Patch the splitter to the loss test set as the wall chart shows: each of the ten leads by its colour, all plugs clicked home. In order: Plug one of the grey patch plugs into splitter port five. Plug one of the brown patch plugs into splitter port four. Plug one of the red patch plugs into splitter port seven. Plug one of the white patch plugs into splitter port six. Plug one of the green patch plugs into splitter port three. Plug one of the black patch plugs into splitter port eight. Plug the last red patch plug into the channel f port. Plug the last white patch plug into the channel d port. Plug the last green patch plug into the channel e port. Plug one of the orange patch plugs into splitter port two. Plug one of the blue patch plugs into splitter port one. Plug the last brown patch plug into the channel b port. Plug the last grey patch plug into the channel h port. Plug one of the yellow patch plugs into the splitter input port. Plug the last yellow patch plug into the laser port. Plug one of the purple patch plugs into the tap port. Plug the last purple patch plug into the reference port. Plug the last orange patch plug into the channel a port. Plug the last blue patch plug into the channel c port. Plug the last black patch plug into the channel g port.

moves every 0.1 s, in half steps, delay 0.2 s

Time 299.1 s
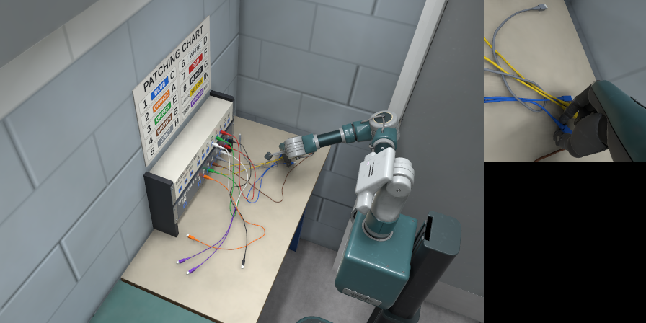C546 R562836570520598505477500597003t515534624i516560626m506544574r490540566l479539560e637759541

Rt500504500i500497499
Rt500505500
Rt500502499i501495499
Rt501506498i502489497m500500498r500501498l500500499
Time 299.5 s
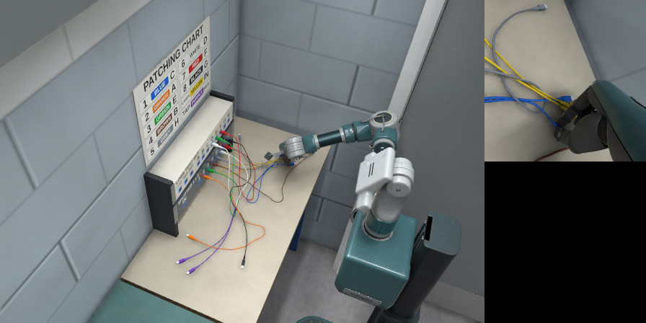C546 R562836571520598505477500597000t515538625i516554626m506544574r490540566l479539560e637759541

R501500498m500500497r500500497l500500497
Rt501508498i502490497m500500497
Rt500508497i501492497m500500497r500500497l500500497
Rm500500497r500500497
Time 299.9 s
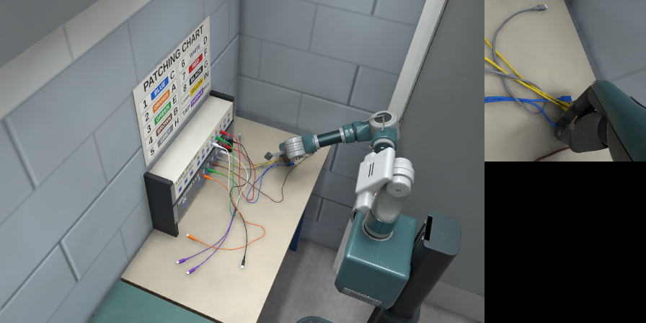C546 R562836570520598505477500597000t515539625i517552626m506544572r491540564l479539558e637759541

Rm500500497l500501498
R503494499t501506499i501498499r499501499
R505482499t501509498i501493498
R511472502501502498500r499501499
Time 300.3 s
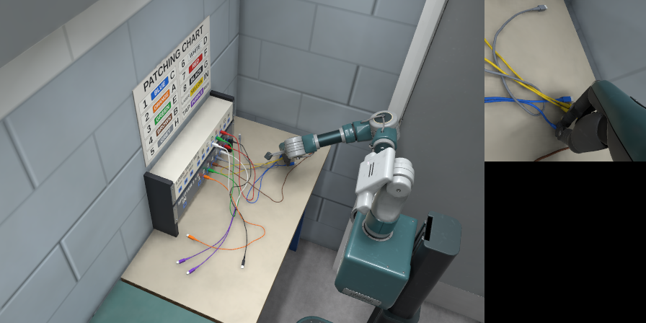C546 R562836570520598505477500597000t514539624i517548624m506544568r491540561l479540555e637759540

R516468505502504497500t501505499i499501500m500500502r500500501l500500501
R519468507503504495500t502510497i501494498
R521472508501502494500t503513496i502490496m500500499r500501499l501500499
R516480505500502496500t502512496m500500497r500501497l501501498
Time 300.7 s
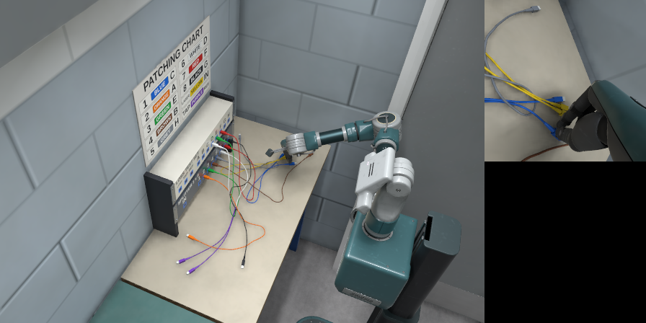C546 R564832571522598505479500598000t514540625i517550625m506544568r490541560l478540555e639759540

R508490502
Rm500500497r500501497l500501498
Rt502505499i500495499l500500498
Rt502504499i500496499m500500499r500501500l500499500
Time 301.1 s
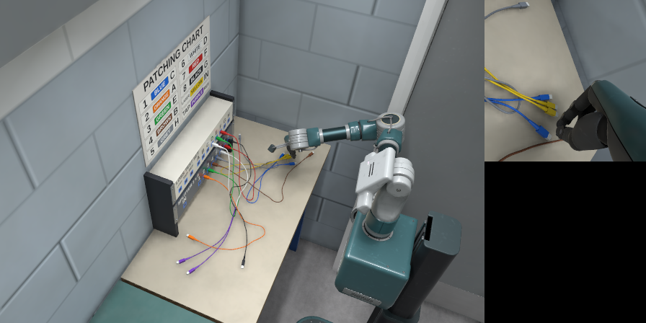C546 R567828573525597505480500598000t513541624i517551625m506544566r490542559l479541554e641759539

R500500496t502503499i501497499m500500501r500500501
R500502496t501497499i500503500m500500505r500500503l501498502
R500506496498498499500t501491499i499510500m500499507r500500504l501499505
R499510495t501490500i498512500m500499507r500500504l500499505
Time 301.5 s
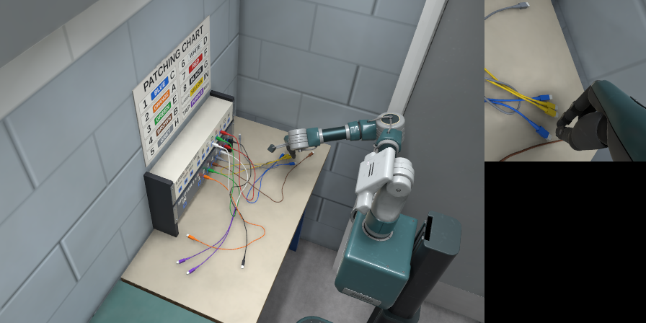C546 R567828573525597505480500598000t514540624i517552626m507544566r490542559l479540553e641759539

R497512493497498501500m500500505r500500504
R497512493497498501500i499504500l500500502
R500512493l501500502
R500510493498498499500r500499501
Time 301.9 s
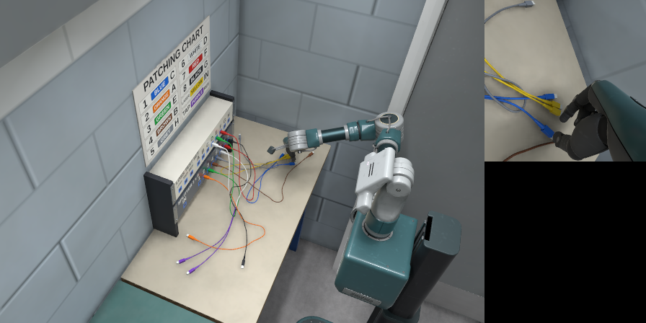C546 R566830572525597504479502598007t515531624i516563626m507543574r490542563l478539558e640759539

R500506496l500500501
R499502497r500499501
R499506497499500502500r500499501
R499512497t500501500
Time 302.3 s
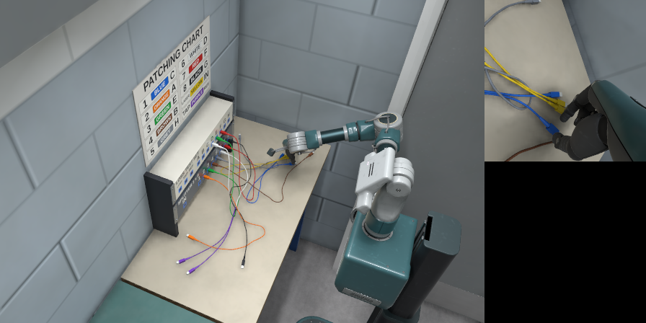C546 R566832571525597503478503597009t515530624i515563626m507544574r490541565l479539560e640759540

R502514497
R501514498
R501510498
R501506498
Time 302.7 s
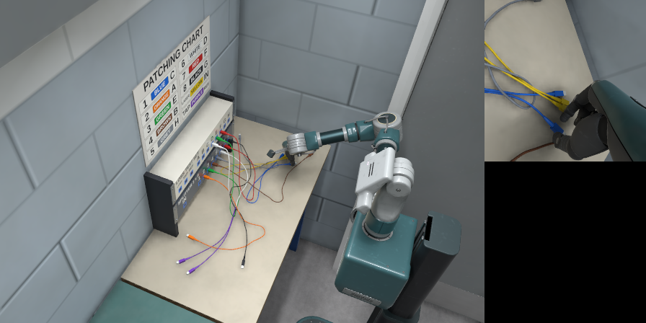C546 R566835571524597502478503597008t515531624i515563626m507544574r490540566l478539560e639759540

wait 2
R499500497
hold
R502502497
R502502497
hold
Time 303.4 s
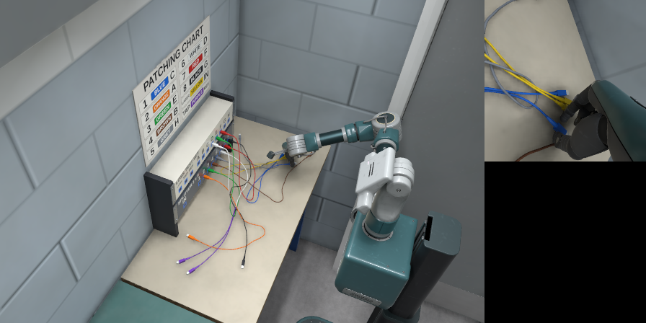C546 R566836571524597502478503597008t515531624i515563625m507544574r490540566l478539560e639759540

hold
R503500499503500499500t500502499i500498499
R507500500t501507498i501494498m500500498r500500499l501500498
R509500501504500500500t501510497i502490497m500500497r500500497l501500497
R507500500t501509498m500500497
Rm500500497r500500497l501500497
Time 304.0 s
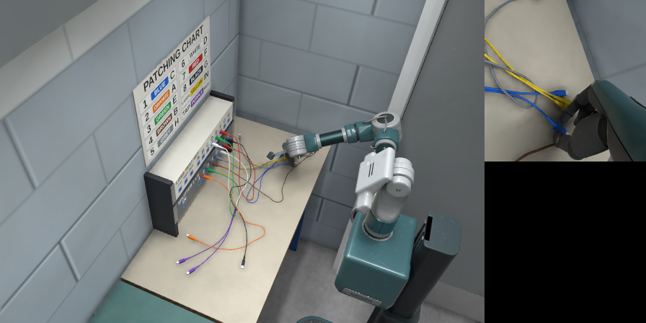C546 R567837572525597504478502597004t515533623i516561625m507544574r490540565l479539559e639759540

Rm500500497r500500497
R501500498t500506498i500493498m500500497l501500498
Rm500500497r500500497l500500498
Rt500505499i500494499m500500497l500500498
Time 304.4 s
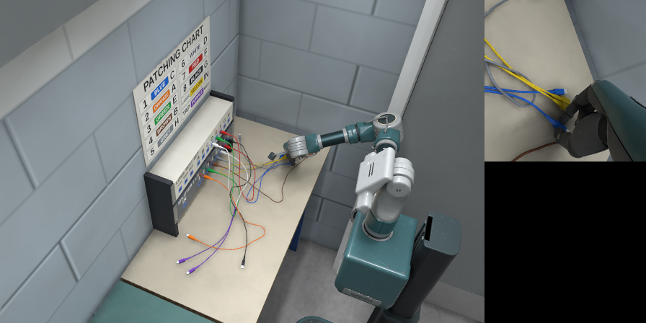C546 R567837572524597505478501598000t516537623i516558624m507544569r490540561l480539555e640760540

Rt500503499i500496499m500500497r500501497l500500498
Rt500501500i500499500m500500497l500501499
Rt501500500i500501500m500501499r499502500
Rm500500501r499501501l500501501
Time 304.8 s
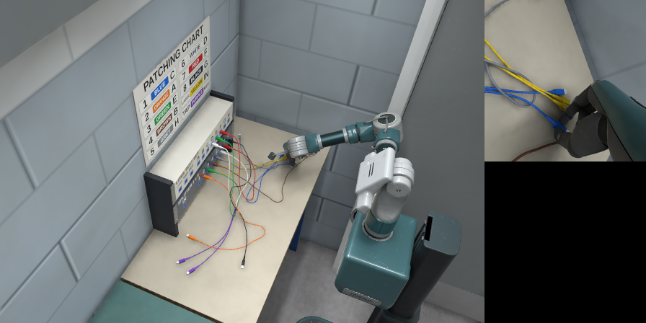C546 R567837572524597505478501598000t515536623i516558624m507544565r490541558l479540553e640760540

Rt500499500i500501500m500500503r500500503l500500502
R501502498i500501500m500499504r500499503l500500503
Rt500498501i500502501m499500504r500499503
Rt500501500i500500501
Rt500503499i500497499m500500501
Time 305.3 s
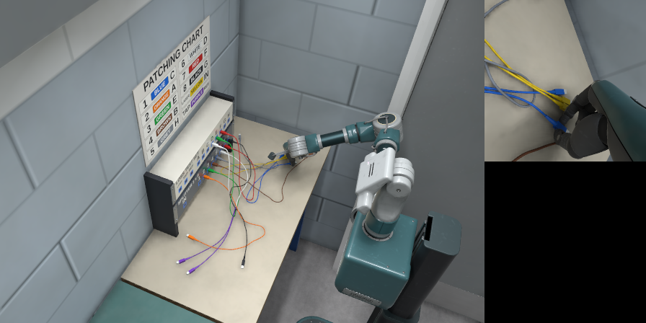C546 R567837572524597505478500598001t515535623i516559624m507544568r490541561l478540555e640760540

Rt500502499i500498499m500500499r500501499l501500499
Rt500503499i500497499
Rt501507498i501493498m500500498r500501498
Rt501511497i502490497m500500497r500501497l500501498
Rm500500497
Rm500500497r500501497l500501498
